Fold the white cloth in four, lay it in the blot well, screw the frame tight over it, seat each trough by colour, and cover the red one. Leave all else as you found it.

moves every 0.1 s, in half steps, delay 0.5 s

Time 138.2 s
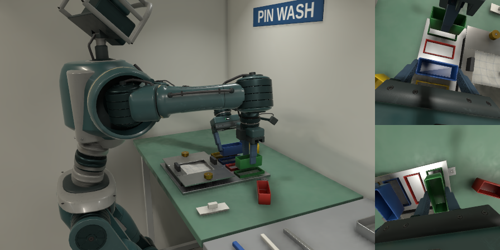C515 R550608508500600500536500407034e537533436 L539607536517585450406500467089e466558605

L498504501
hold
hold
R500500500500500500500
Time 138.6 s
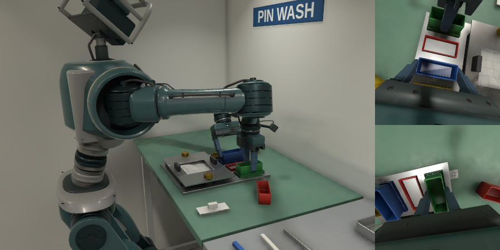C515 R550613507500600500536500407034e537535436 L539612536517585450406500467089e466560604

hold
hold
hold
R500500500500500500512 L501502502500500500512
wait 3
R500492500 L500490500
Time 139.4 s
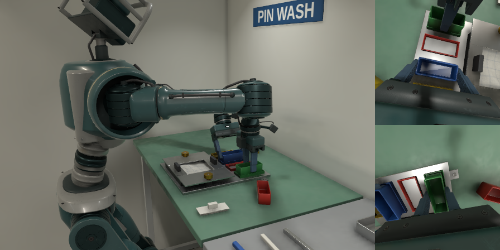C515 R550613507501600500536500407034e538535436 L539612536517585450406500467089e466560604

R500474500501500502500 L500466500
R501454494501494502509 L505448506507502499460
R501444479500482500500 L517444520520506499460
R503448456500466500500 L531452537531512500460
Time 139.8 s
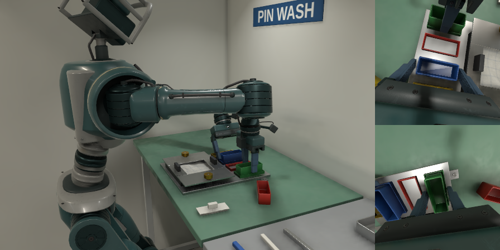C515 R550613507501600500536500407046e537535436 L539613536517585450406500467101e466560604

R505462431500448500500 L543470552541516500500
R507478414498434501500 L550484560550518501500
R507492408497430500500 L551492565554520502500
R506502407497428500500 L552496566553520505500e548454445
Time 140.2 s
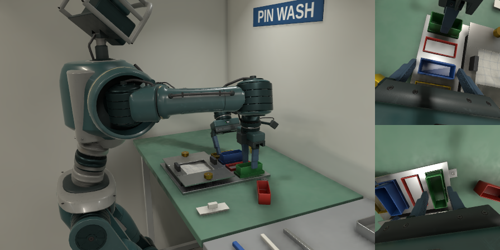C515 R550607507500600500537500407051e537533435 L539606537517586452406501467096e467557605

R507512408498430501500 L552502566552520506500e550462438
R507518417500436500500e470510432 L552508566553520508500e549472431
R505518434498448501500e475506451 L552514566553520511500
R506510456500464500500e483498470 L550512560547518510500
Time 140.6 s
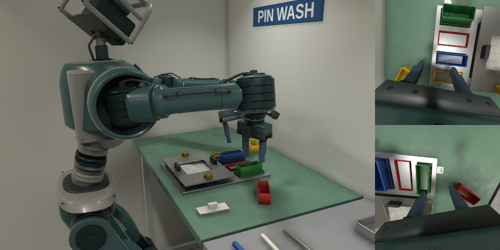C515 R551599493500600500568500427055e535529421 L548599547514596477403509479060e476547599

R502508480500484500500e493502488 L538514549539514509500
L525510534529510507500
R500500500 L513506515
L504504505
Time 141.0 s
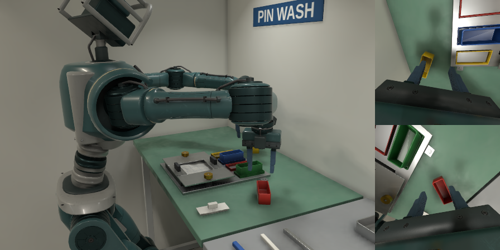C515 R553601472500600500597500474055e527530402 L561599563507598519400507501056e489538581

hold
hold
R497524503 L499526498500498500500
R497548505 L496550498500496500500
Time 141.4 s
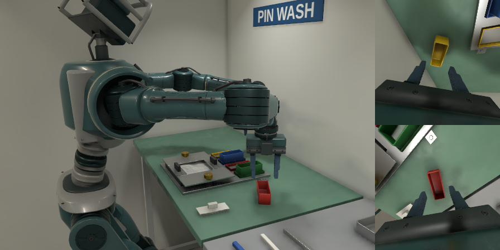C515 R554602468500600500599500485055e526531400 L568601572504590543401499511056e494540568

R498556504 L499556498500496500500
R500548500 L500548500
R500534500 L499534498
R500520500 L500520500
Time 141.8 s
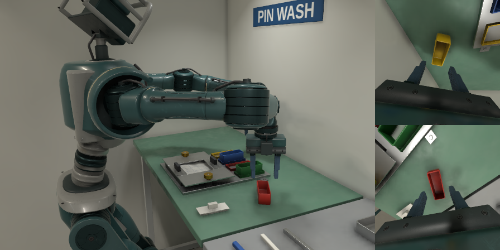C515 R554603468500600500599500485055e526531400 L568602573504590543401499511056e494541568

hold
L500502500
hold
hold
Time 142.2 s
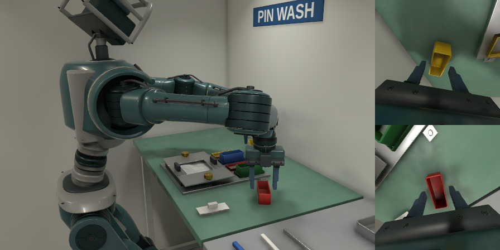C515 R553614468500600499599500485055e528536402 L567613572503590543400499508056e494547564

R500500500500500500460 L500500500500500500460
R500500500500500500460 L500500500500500500460
R500500500500500500460 L500500500500500500460
R500500500500500500460 L500500500500500500460
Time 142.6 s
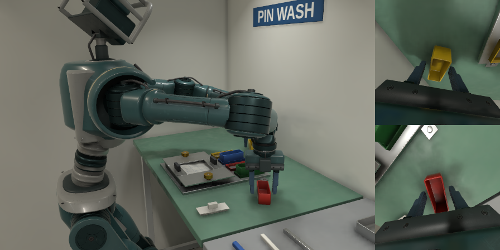C515 R553615469500600500599500485055e528536402 L567615572503590543400499509056e494548564

R500500500500500500462 L500500500500500500464
hold
hold
hold
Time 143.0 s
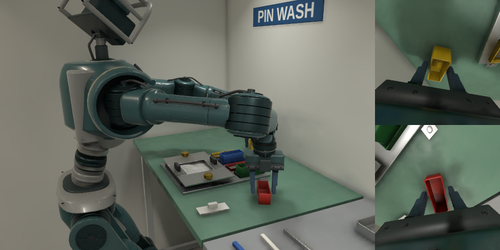C515 R553615468500600500599500485047e528536402 L567615572503590543400499509043e494548564

R500496500 L500496500
R500474500 L500482500
R500448503 L500464500
R497432515500508500500 L500450500
R494432531498518501500 L500444500
R491450562498534501500e523472546 L500450500
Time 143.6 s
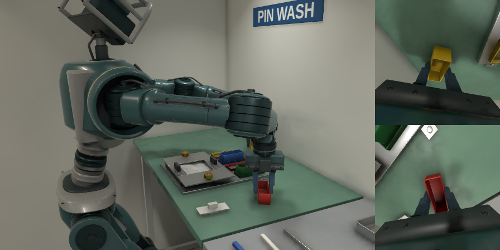C515 R553615468500600500599500485034e528536402 L567615572503590543400499509035e494548564

R487472588500550500500 L498464501
R485484601500558500500 L498480501
R484490604500558500500
R484496604500558500500
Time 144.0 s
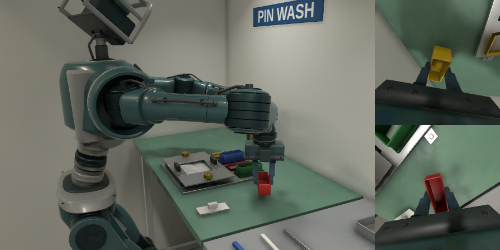C515 R553604471500600500598500481034e528531403 L567606572503590543400499509035e494542567

R484504604502558499500
R485512601502558499500
R486516597502556499500
R489514581502546499500
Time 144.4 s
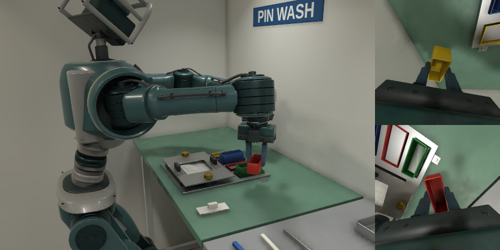C515 R550598490500600499584500446034e535528420 L567600572503590543400499509035e494540569

R490510560500534500500e496500558
R495504532500520500500
R499500511
hold
